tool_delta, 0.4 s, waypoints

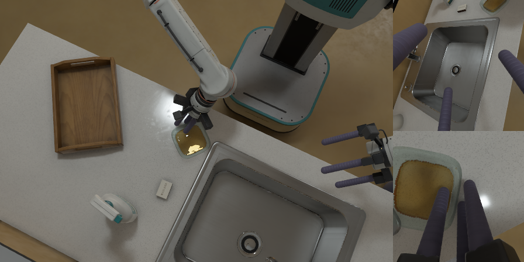R -34 1135 287, -42 86 -30, -91 -38 18, 28. L 345 892 121, -82 55 -16, 0 28 96, 116. Camera 1158, 1 97 23, 100 -1 0

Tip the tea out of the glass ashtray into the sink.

R500500500500500499494 L500500500500500500500
